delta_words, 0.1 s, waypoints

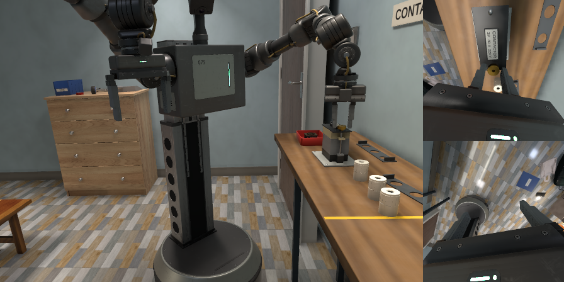R -158 96 630, 0 100 0, -78 0 -63, 110. L 401 207 871, 0 100 0, 94 0 -34, 32. Base. Camera 1160, -1 27 96, 100 5 0

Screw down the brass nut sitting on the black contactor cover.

R right 0 L up 1 ccw 40 B500500500
